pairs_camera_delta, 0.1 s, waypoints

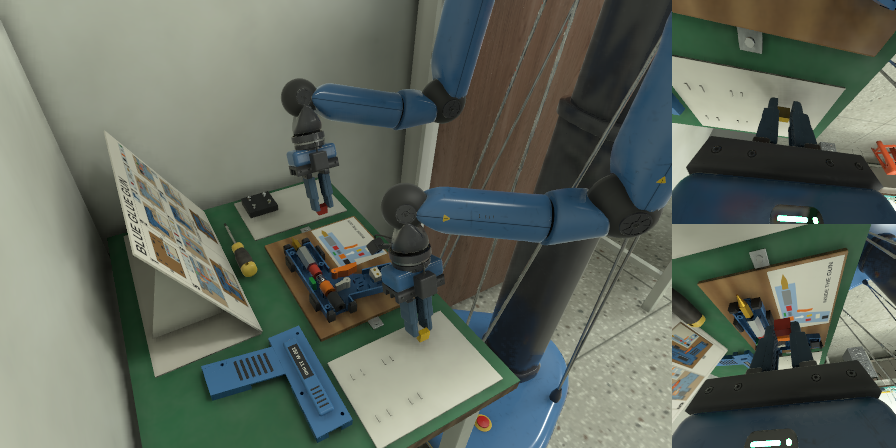R -31 -45 930, 19 94 29, 89 -29 36, 21. L 145 178 759, 17 92 35, 89 -30 36, 19. Base. Camera 1432, -1 -78 -62

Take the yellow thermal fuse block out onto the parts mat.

R: position x=+0 y=+0 z=+0 rotation rx=+0.2 ry=+0.0 rz=+0.0 grip=-10 | L: position x=+0 y=+11 z=+9 rotation rx=+0.2 ry=-0.1 rz=+0.2 grip=-10 | base forward=+1 left=+0 turn_left=+0.0
